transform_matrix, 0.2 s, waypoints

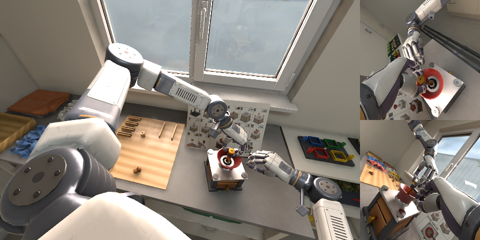R 550 66 184, 0 72 -70, 0 70 72, 2, tips 15 38 124, 21 55 126, 4 55 126, -12 56 122, -27 58 109. L 532 152 217, 0 1 -100, -39 92 1, 30, tips 15 -24 124, 24 -69 126, 7 -70 126, -10 -41 65, -21 -39 59. Base. Camera 110 56 753, 53 49 -69, 68 -74 0
right matrix: -1.000 0.000 0.005 0.550 0.003 0.698 0.716 0.066 -0.003 0.716 -0.698 0.184; gripper: 0.002; thumb: 0.015 0.038 0.124; index: 0.021 0.055 0.126; middle: 0.004 0.055 0.126; ring: -0.012 0.056 0.122; little: -0.027 0.058 0.109
left matrix: -0.921 -0.389 0.000 0.532 -0.389 0.921 0.006 0.152 -0.003 0.006 -1.000 0.217; gripper: 0.030; thumb: 0.015 -0.024 0.124; index: 0.024 -0.069 0.126; middle: 0.007 -0.070 0.126; ring: -0.010 -0.041 0.065; little: -0.021 -0.039 0.059
base: 0.000 0.000 0.000

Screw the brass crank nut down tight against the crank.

right matrix: -1.000 0.000 0.005 0.551 0.004 0.699 0.716 0.066 -0.003 0.716 -0.699 0.184; middle: 0.004 0.056 0.126; ring: -0.012 0.057 0.122
left matrix: -0.810 -0.587 -0.001 0.531 -0.587 0.810 0.007 0.152 -0.003 0.007 -1.000 0.217; index: 0.024 -0.070 0.126; middle: 0.007 -0.070 0.125; ring: -0.010 -0.040 0.066; little: -0.021 -0.039 0.060
